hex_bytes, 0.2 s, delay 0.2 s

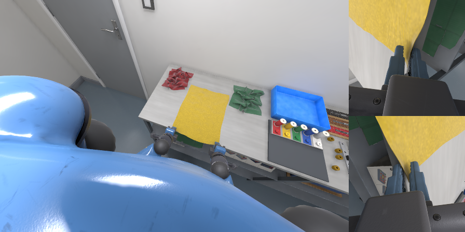R 258 726 184, 26 70 67, 25 -72 65, 13. L -5 726 286, 26 70 67, -26 71 -65, 12. Base. Camera 1564, 0 88 47, 100 0 0

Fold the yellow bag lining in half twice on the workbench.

80B7E27FD800800800FFF7FB8197FD800800800FFF800800800
